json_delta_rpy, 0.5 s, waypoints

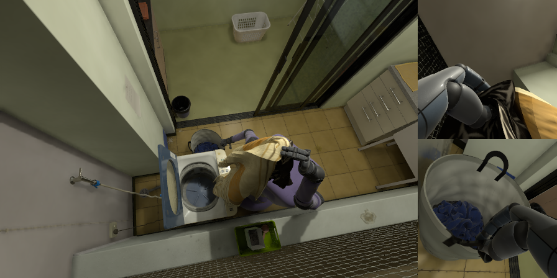R 4 -532 445, -7 13 -99, 49 -86 -14, 0, tips 18 35 105, 26 41 107, 7 41 107. L 283 -114 1781, 47 -88 9, -6 -14 -99, 2, tips 14 -27 105, 26 -45 109, 7 -45 109. Camera 629 -160 2440, -26 -25 -93, -72 70 1

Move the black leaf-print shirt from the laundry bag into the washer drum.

{"right": {"position": {"x": -4.1, "y": 4.2, "z": -3.4}, "rotation": {"roll": 0.5, "pitch": 0.3, "yaw": 0.0}, "thumb": {"thumb_x": 3.7, "thumb_y": 31.5, "thumb_z": -17.8}, "index": {"index_x": 0.0, "index_y": -22.1, "index_z": -16.1}, "middle": {"middle_x": 0.0, "middle_y": -12.9, "middle_z": -8.1}}, "left": {"position": {"x": -0.3, "y": 0.8, "z": 1.4}, "rotation": {"roll": -0.4, "pitch": -0.2, "yaw": 0.0}, "grip": 0.00, "thumb": {"thumb_x": 6.7, "thumb_y": -35.6, "thumb_z": -17.6}, "index": {"index_x": 0.0, "index_y": 27.1, "index_z": -19.1}, "middle": {"middle_x": 0.0, "middle_y": 17.7, "middle_z": -10.4}}}
